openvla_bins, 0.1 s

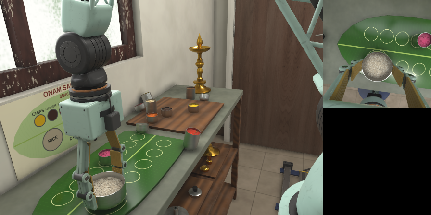R -143 200 658, 5 94 34, 44 -33 84, 102. Base. Camera 456, -5 -94 -34

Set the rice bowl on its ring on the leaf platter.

128 129 128 128 128 128 134 128 128 128
